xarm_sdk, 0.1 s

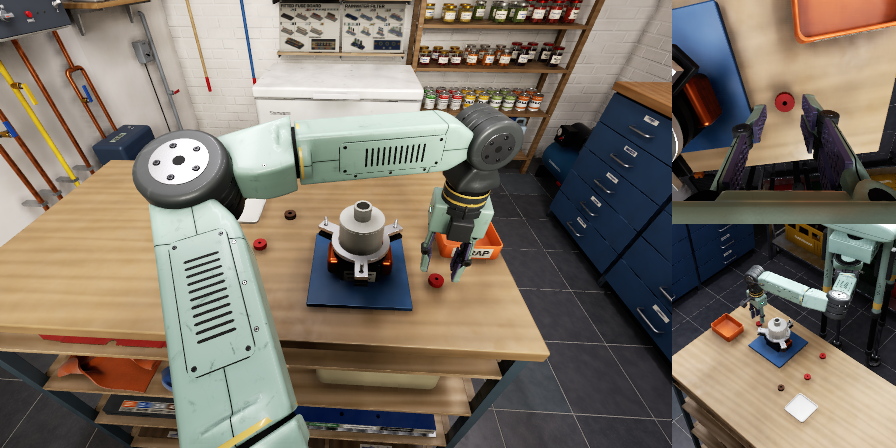R 567 -282 58, 0 0 -100, -42 -91 0, 42. Base. Camera 239 -17 474, 75 -16 -65, -21 -98 0
arm.set_servo_cartesian([566.9, -281.7, 57.9, -179.8, -0.1, -24.6])
arm.set_gripper_position(296)
base.move(0.0, 0.0, 0.0)

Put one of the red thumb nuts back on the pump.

arm.set_servo_cartesian([566.9, -281.7, 49.9, -180.3, -0.2, -25.1])
base.move(0.1, 0.0, 0.0)
